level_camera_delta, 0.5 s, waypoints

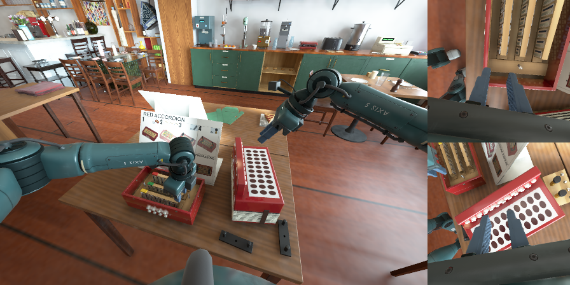R 159 300 416, -46 86 20, 40 1 91, 26. L -115 477 322, -15 99 6, 41 0 91, 26. Base. Head -4 38. Camera 630, 0 62 79, 100 0 0

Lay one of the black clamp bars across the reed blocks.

R498501501500500500500 L498501501500500500500 B477486473
